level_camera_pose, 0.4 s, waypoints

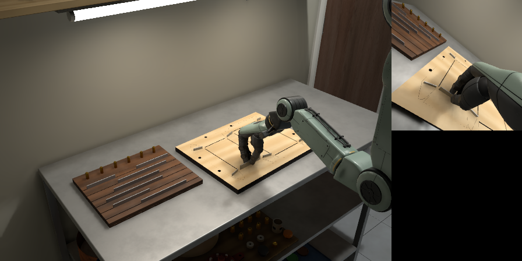R 177 757 1111, -1 100 0, -63 -1 78, 0, tips 19 46 148, 31 63 150, 8 63 150, -14 52 67. Camera 798, 0 50 86, 100 1 0
R544689528499600500437499578000t500500500i500500500m500500500r500500500

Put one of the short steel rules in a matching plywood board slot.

R544690528499600500437500578000t500499500i500501500m500501500
